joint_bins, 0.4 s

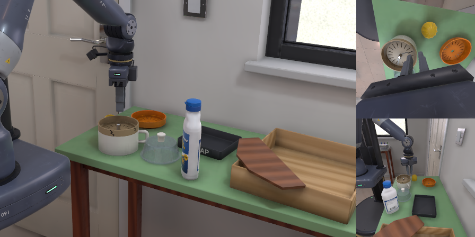R joints -88 38 90 0 53 58, 75 450 822, 0 0 -100, -50 86 0, 18. Torso joints 411. Base. Camera 867 -544 1277, -48 80 -36, 85 53 4

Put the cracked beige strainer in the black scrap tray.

128 138 131 128 115 128 41 128 128 128 128
